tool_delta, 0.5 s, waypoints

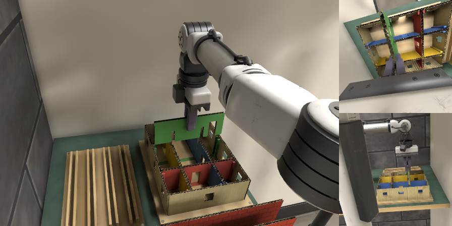R 75 383 536, 4 100 1, 27 0 -96, 6. Base. Camera 521, 3 55 84, 100 -6 0

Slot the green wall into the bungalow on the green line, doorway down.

R497499508500500501494
